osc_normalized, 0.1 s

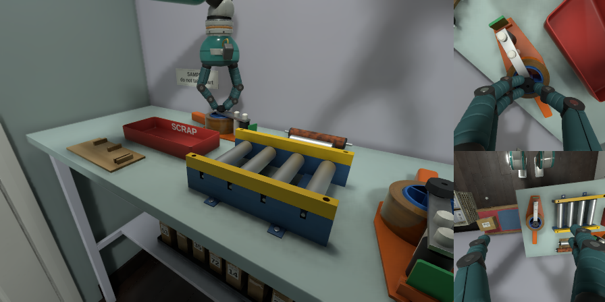R 407 -33 268, 0 0 -100, 0 100 0, 126, tips 0 -75 146, 12 74 147, -12 74 147. L 577 393 71, 0 0 -100, -76 65 0, 14, tips 0 15 145, 12 -16 147, -12 -16 146. Base. Camera 165 56 190, 72 55 -42, 61 -79 0

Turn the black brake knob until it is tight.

[0.000, 0.000, 0.000, 0.000, 0.000, 0.000, -1.00, 0.000, 0.000, 0.000, 0.000, 0.000, 0.000, 0.000, 0.000, 0.000, 0.009, 0.000, -0.011, 0.008, -0.012, -0.342, 1.00, 0.000, 0.014, 0.004, 0.000, 0.000, 0.000, 0.000, 0.000, 0.000, 0.000, 0.000, 0.000]
